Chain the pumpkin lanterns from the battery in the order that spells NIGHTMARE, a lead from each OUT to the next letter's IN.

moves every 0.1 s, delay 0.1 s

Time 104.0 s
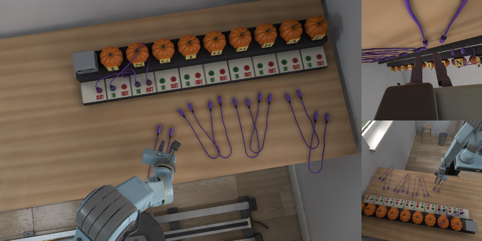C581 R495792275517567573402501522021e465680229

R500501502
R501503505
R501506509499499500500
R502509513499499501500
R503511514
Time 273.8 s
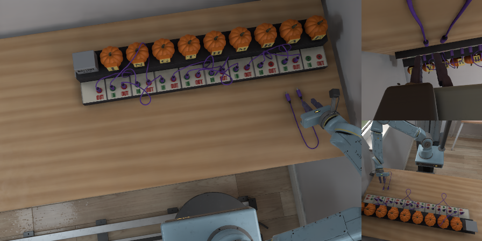C581 R615793313476567570405500467022e617695227

R493500499 B500493500
R495500499 B500495500
R497500499 B500497500
hold
hold
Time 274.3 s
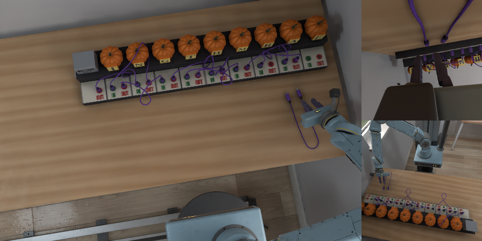C581 R615793313476567570405500467022e621694227

R499501502
R497503504
R495506507
R494508510
R494511513499500499500
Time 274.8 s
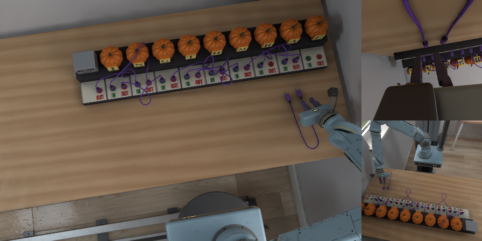C581 R614794314475567570406500467022e621696228

R494512513
R495512513
R497510511
R497508508
R499505505
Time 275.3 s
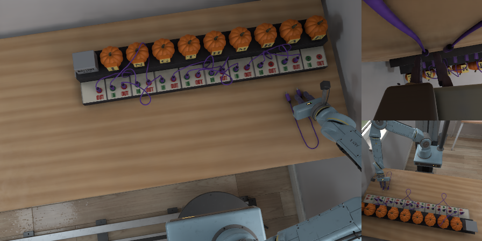C581 R611800321476568569406500467022e622702234

R500503502
R500503501
R500502500
hold
hold
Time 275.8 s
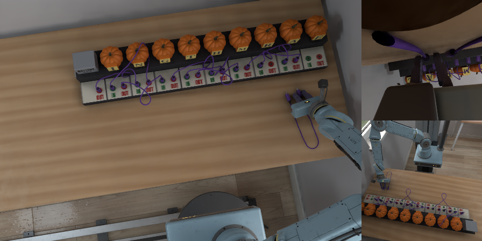C581 R611802322476568569406500467022e623704236

R500501500500501500478
hold
R500501500500500500500
hold
hold
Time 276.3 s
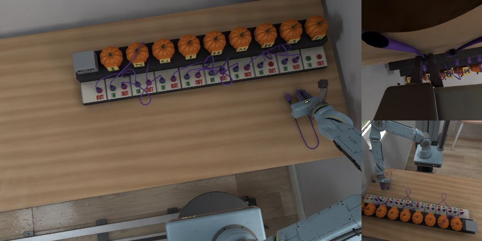C581 R611802322477568570405500468012e623704235

hold
R500501500
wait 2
R500498500
R500493500
R500484500
